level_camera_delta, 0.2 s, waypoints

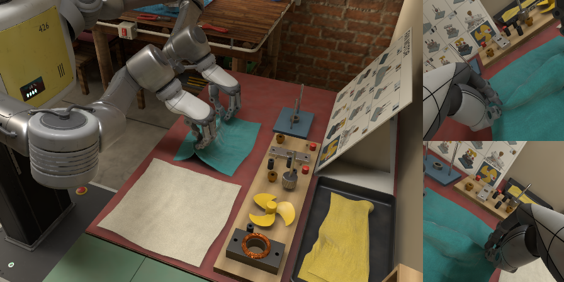R -24 608 762, 5 100 5, 92 -2 -39, 0, tips 18 48 132, 24 61 135, 6 57 134, -11 55 131. L 40 644 922, 1 100 -6, -92 3 39, 0, tips 19 -50 131, 25 -63 136, 6 -61 134, -11 -57 132. Base. Camera 677, 0 63 78, 100 -1 0

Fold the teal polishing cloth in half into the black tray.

R500494500t503527486i497481492m500493496r500500500 L501483499500500500500t503475486i497520491m500509496r500500500 B500500500
